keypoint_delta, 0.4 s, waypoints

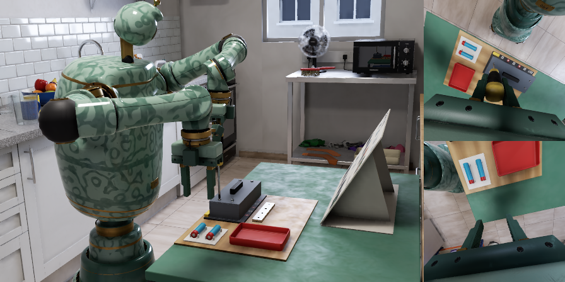R -43 391 1094, 1 100 1, 92 0 -38, 50. L 6 341 1348, -5 100 -1, 14 2 99, 29. Base. Camera 568, -1 24 97, 100 3 0

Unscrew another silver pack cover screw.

R500500500 L500501504469500473538501514 B500500500
